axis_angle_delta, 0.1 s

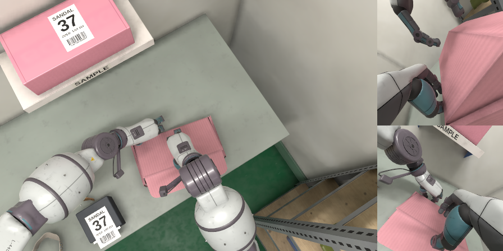R 537 -432 186, -11 2 -99, 98 -16 -11, 66, tips 21 15 153, 30 101 154, 6 101 154. L 692 -389 70, 24 -20 -95, 6 98 -19, 22, tips 22 -37 153, 30 -79 154, 6 -79 154. Base. Camera 392 -375 1245, 21 -12 -97, -49 -87 0

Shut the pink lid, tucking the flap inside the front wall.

right position: -1.1 0.8 -0.7; rotation: -0.14 -0.99 0.00 7.0; gripper: 7.8; thumb: 0.0 -0.6 0.0; index: 0.0 0.6 0.0; middle: 0.0 0.6 0.0
left position: -0.1 0.0 0.1; rotation: -0.20 -0.98 -0.03 0.1; thumb: 0.0 0.0 0.0; index: 0.0 0.0 0.0; middle: 0.0 0.0 0.0
base: 0.0 0.0 0.0
